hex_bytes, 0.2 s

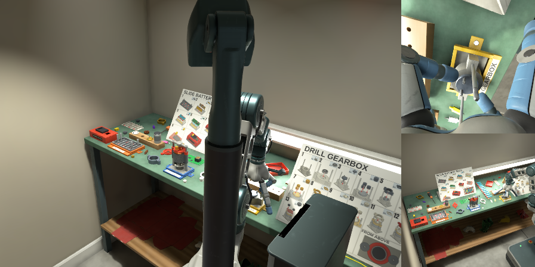R 222 754 1070, 0 100 0, -94 0 -35, 46, tips 0 -32 128, 118 0 143, 0 32 127, -119 0 143. Base. Camera 791, 1 41 91, 100 -1 0

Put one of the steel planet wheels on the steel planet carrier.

7FF7FE7DB800800800B648008008008108007F38008008007EE8007ED800800800
